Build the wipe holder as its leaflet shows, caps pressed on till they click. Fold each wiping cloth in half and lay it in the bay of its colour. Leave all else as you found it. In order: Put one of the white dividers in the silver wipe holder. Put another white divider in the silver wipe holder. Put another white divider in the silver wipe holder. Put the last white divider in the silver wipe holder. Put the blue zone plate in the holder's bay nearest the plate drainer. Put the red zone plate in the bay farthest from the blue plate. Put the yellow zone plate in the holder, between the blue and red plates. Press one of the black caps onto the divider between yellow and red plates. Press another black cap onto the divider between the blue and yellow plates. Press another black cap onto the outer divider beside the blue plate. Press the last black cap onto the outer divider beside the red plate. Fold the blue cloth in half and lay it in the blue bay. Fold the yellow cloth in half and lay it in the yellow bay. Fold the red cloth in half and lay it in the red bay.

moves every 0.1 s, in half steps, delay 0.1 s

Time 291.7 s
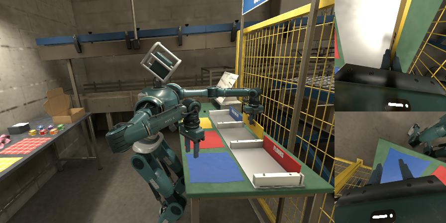C517 R524606417499600500449499586046e454571395 L637620520501600505600500498005e585573572

hold
L500500497
hold
L500498497
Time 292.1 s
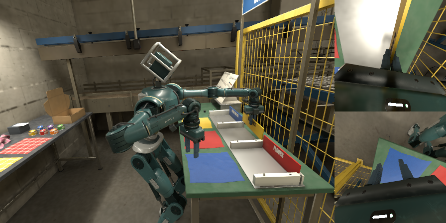C517 R524606417499600500449499586046e454571395 L637620519501600505600500498005e585573571

hold
L500498497
hold
hold
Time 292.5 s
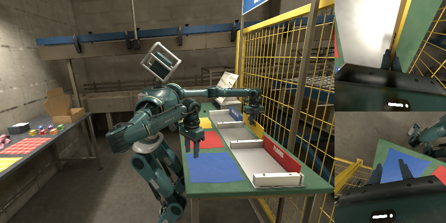C517 R524606417499600500449499586046e454571395 L638620519501600505600500498005e585573571

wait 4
L499500499
L499502499
L500502500
L500502500499500501500
L500502500497500500500
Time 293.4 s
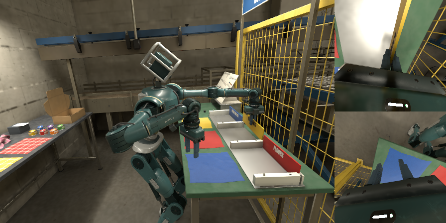C517 R524606417499600500449499586046e454571395 L637620519500600505600500497005e585573571

L500504500
hold
L500502500499500501500
L500502500497500500500
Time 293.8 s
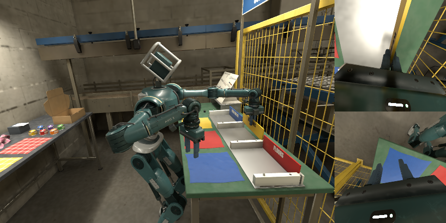C517 R524606417499600500449499586046e454571395 L637621519501600504600500497005e585573571

L500502500
L500502500
L500502500499500501500
L500502500e500494506
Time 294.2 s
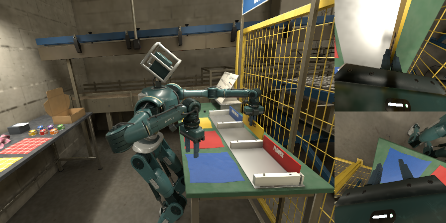C517 R524606417499600500449499586046e454571395 L637622519501600502600500497005e585574572

L500502500497500500500
L500502500
hold
L500502500
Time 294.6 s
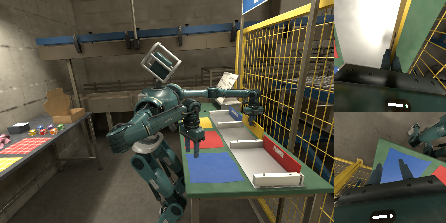C517 R524606417499600500449499586046e454571395 L637622519500600501600500497005e586573573

L500502500497500500500
hold
L500500500
hold
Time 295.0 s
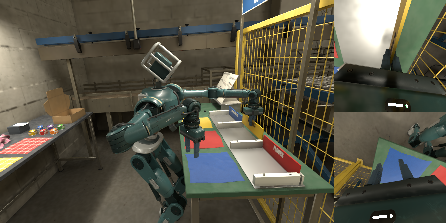C517 R524606417499600500449499586046e454571395 L638623519500600500600500497005e586574574

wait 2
L500502500
hold
L500502500
L500504500
L500506500
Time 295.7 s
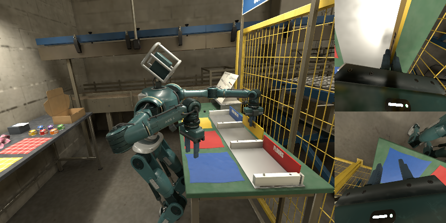C517 R524606417499600500449499586046e454571395 L638623519500600500600500497005e586574574

L500506500
L499506501
L499508501
L500508500
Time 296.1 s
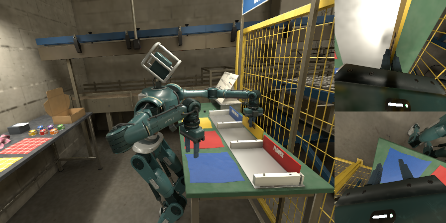C517 R524606417499600500449499586046e454571395 L637625519500600500600500497005e586575574

L500508500
L500510500
L500512500
L500510500
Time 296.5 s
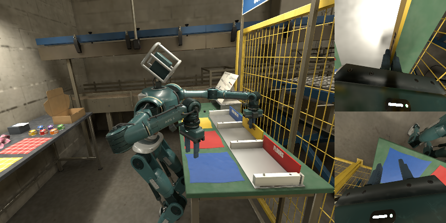C517 R524606417499600500449499586046e454571395 L637627519500600500600500497005e586576574

L500510500
L500510500
L500510500
L500506500
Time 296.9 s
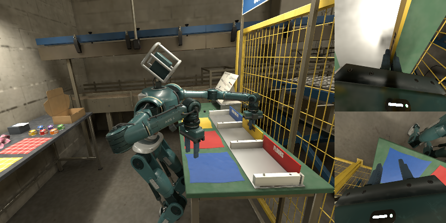C517 R524606417499600500449499586046e454571395 L637630519500600500600500497005e585577574

L500504500
L500504500
L500506500
L500506500
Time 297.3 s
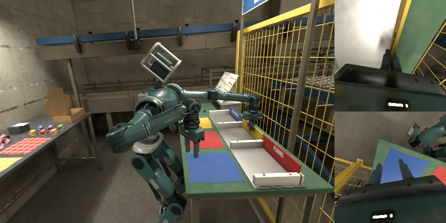C517 R524606417499600500449499586046e454571395 L638631519500600499600500497005e585578574

L500508500
L499508501
L500500500
hold
hold
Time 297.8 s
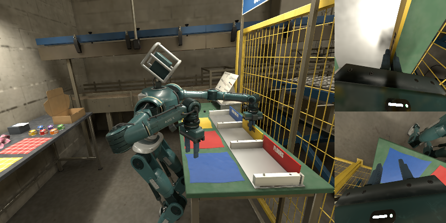C517 R524606417499600500449499586046e454571395 L638631519500600499600500497005e585578575

hold
hold
hold
L500502500503500500529
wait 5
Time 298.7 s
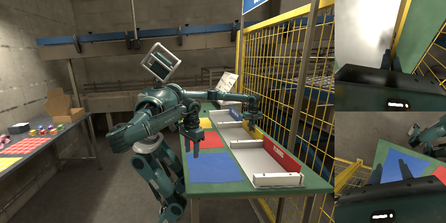C517 R524606417499600500449499586046e454571395 L638631519500600499600500497010e585578575

hold
L500498503
hold
hold
